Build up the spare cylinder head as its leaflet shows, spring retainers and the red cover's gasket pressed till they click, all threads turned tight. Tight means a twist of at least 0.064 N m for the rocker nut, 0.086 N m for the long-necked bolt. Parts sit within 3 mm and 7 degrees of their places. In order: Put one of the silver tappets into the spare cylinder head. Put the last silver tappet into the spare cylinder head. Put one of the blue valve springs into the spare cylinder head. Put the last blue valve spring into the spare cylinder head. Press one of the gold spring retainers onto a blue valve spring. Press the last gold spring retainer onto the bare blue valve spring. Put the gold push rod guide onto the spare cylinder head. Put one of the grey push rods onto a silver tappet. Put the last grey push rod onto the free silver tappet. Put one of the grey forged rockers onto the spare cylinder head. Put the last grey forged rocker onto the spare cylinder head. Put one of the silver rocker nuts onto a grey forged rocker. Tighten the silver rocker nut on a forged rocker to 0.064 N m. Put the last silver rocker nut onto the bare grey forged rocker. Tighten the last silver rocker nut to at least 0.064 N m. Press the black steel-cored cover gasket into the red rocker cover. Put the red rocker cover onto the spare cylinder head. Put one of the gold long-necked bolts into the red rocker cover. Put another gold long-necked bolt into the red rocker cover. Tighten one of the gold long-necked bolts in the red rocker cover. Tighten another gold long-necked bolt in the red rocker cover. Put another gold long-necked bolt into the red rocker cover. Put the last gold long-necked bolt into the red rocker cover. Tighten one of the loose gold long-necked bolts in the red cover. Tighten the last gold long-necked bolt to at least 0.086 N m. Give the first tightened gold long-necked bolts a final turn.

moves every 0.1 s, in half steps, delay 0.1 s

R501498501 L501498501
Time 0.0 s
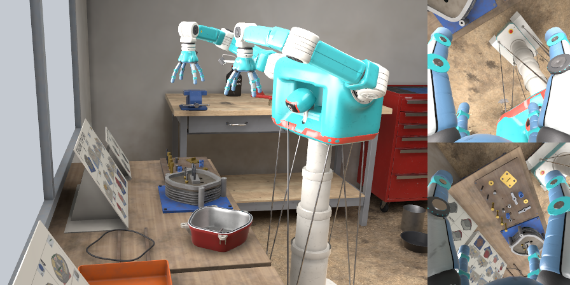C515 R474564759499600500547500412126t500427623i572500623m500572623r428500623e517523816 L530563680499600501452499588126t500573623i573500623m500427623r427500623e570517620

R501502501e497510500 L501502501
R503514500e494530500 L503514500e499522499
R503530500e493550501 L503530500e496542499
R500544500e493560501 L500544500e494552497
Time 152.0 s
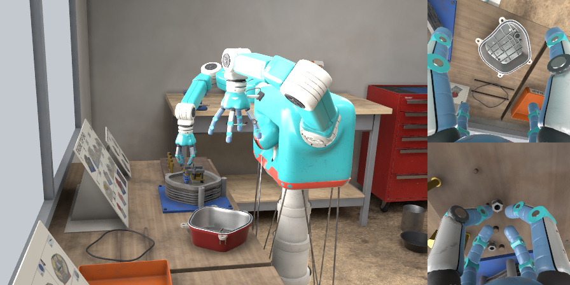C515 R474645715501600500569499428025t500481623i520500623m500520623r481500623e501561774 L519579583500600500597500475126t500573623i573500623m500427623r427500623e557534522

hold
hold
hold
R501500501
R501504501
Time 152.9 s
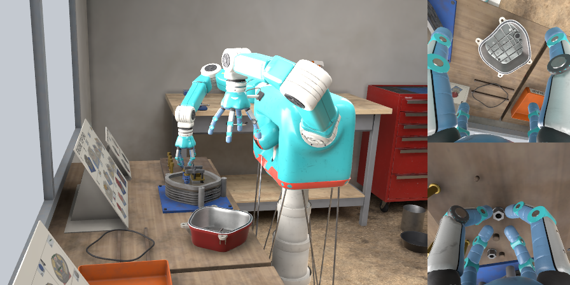C515 R474647715500600500568500427025t500481623i520500623m500520623r481500623e501562774 L519579583500600500597500475126t500573623i573500623m500427623r427500623e557534522

R500508500
R501506499
R503506500
R503508500
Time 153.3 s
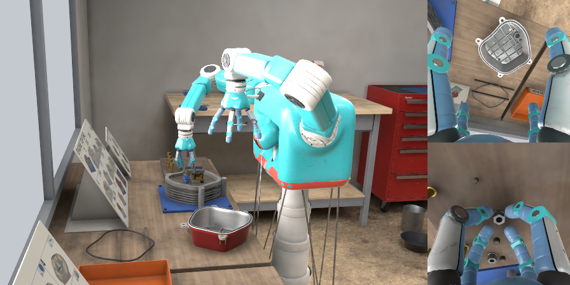C515 R474649715500600500568500427025t500481623i520500623m500520623r481500623e500563774 L519579583500600500597500475126t500573623i573500623m500427623r427500623e557534522

R501508501
R501508501
R500504500
R501496501t500499500r499500500
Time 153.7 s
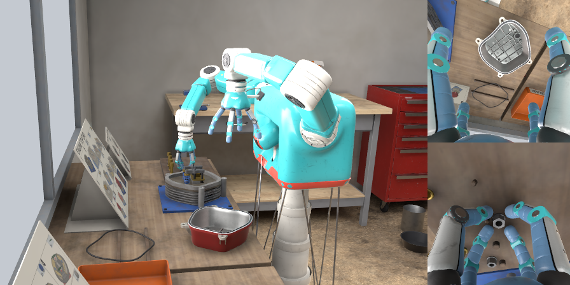C515 R474651715500600500568500427025t500481623i520500623m500520623r481500623e500564773 L519579583500600500597500475126t500573623i573500623m500427623r427500623e557534522

hold
R500498500
R501498499
hold
hold
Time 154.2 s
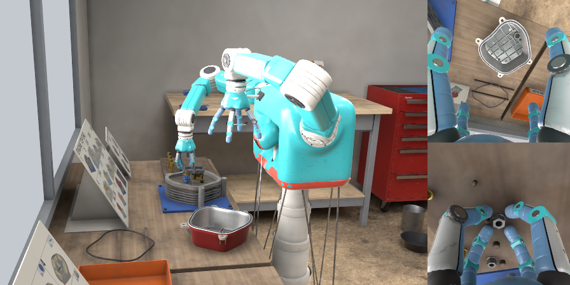C515 R474651715500600500568500427026t500480623i520500623m500520623r480500623e500564773 L519579583500600500597500475126t500573623i573500623m500427623r427500623e557534522

Rt500505500i495500500m500496500r504500500
hold
Rt500505500i495500500m500496500r504500500
Rt500505500i494500500m500495500r505500500
Rt500505500i495500500
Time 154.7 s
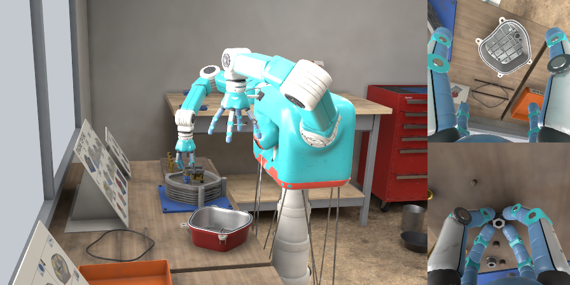C515 R474651715500600500568500427017t500485623i515500623m500516623r484500623e500564773 L519579583500600500597500475126t500573623i573500623m500427623r427500623e557534522

Rt500505500i494500500m500495500r505500500
Rt500501500i498500500m500499500r503500500
Rt500505497i492500495m500492496r507500496
Rt500510494i485500491m500485492r514500492
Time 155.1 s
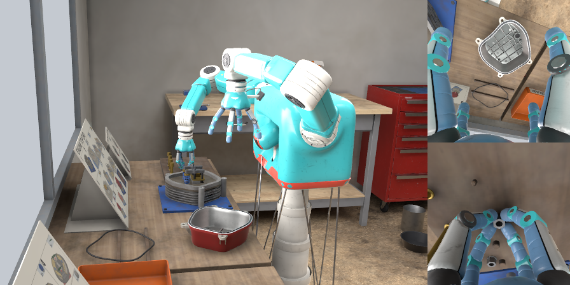C515 R474651715500600500568500427012t500488624i512500624m500514624r487500624e500564773 L519579583500600500597500475126t500573623i573500623m500427623r427500623e557534522

Rt500514492i480500487m500480488r519500488
R501488499t500513492
R501468496
R505452479500498500500m500482489
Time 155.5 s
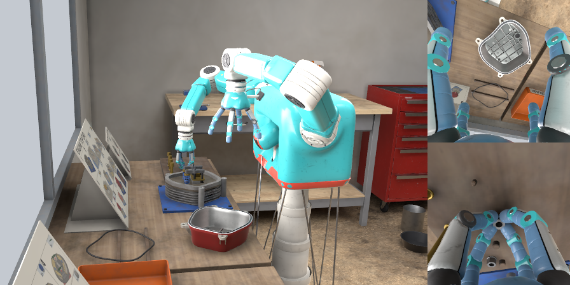C515 R474649715500600500568500427009t500490623i511500623m500512623r488500622e500563774 L519579583500600500597500475126t500573623i573500623m500427623r427500623e557534522

R511450451500494500500t500512493
R515450427501492501500
R515448418501492501500
R517448417500494500500
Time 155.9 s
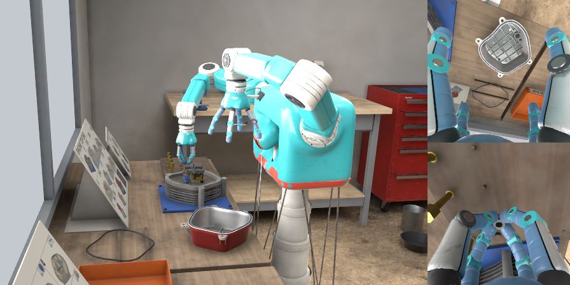C515 R476639703500600500571500430009t500490623i511500623m500512623r488500622e495559766 L519579583500600500597500475126t500573623i573500623m500427623r427500623e557534522

R516448415500494500500e466476436
R516448415500492500500e469472430
R517448414500492500500e473474429
R517452414500492500500e476480426
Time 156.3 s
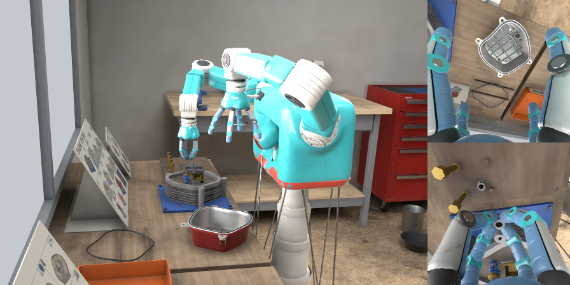C515 R479627684500600500575500434009t500490623i511500623m500512623r488500622e488554750 L519579583500600500597500475126t500573623i573500623m500427623r427500623e557534522

R518458413500492500500e479482420
R517466408499492501500e482486415
R517476406499492501500e485494409
R520486406500492500500e489500408
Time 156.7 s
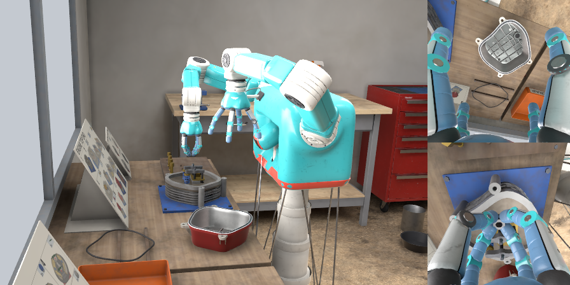C515 R483619664499600500579501439009t500490623i511500623m500512623r488500622e483551731 L519579583500600500597500475126t500573623i573500623m500427623r427500623e557534522

R518494407499492499500e494502408
R515502421497494500500
R512514449499496501500
R506516475500496500500
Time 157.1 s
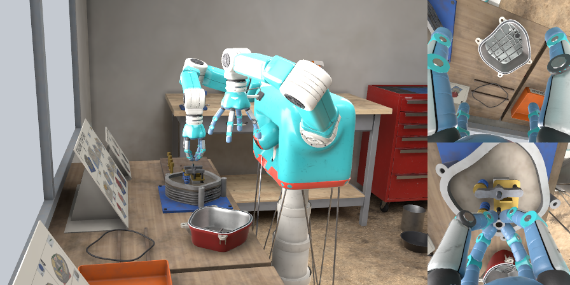C515 R486619645500600500582500443009t500490623i511500623m500512623r488500622e482552715 L519579583500600500597500475126t500573623i573500623m500427623r427500623e557534522

R503508492500498500500
hold
R501498501
hold
